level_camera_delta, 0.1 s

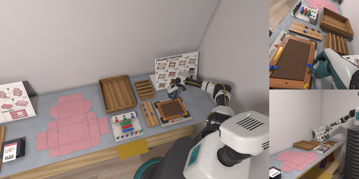R 397 1214 781, 28 94 -18, -96 29 -1, 2, tips 15 35 124, 16 57 125, 7 45 63, -10 43 56, -22 42 51. Base. Camera 1292, 5 82 57, 100 -6 0

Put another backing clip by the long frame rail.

R519504504496472505499t501511496i501489496m500500500r500500499l501500501 B500500500
